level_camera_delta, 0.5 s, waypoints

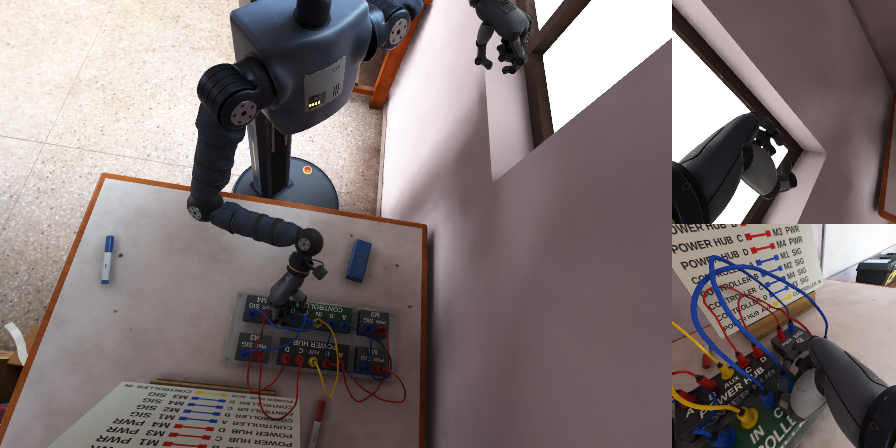R 38 983 97, 31 71 -63, -90 0 -44, 2, tips 18 35 106, 21 59 109, 7 45 63, -10 43 56, -22 42 50. L 412 507 545, 31 87 -39, -54 50 67, 12, tips 17 -28 106, 17 -66 108, 6 -43 74, -10 -40 66, -21 -39 60. Base. Camera 1044, 15 92 36, 99 -16 0

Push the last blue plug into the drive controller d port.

R499496498500500500498t501509495i499491495m500501499r500501499l501499501 L500500500500500500501t500500500i500500500m500500500r500500500l500500501 B500500500
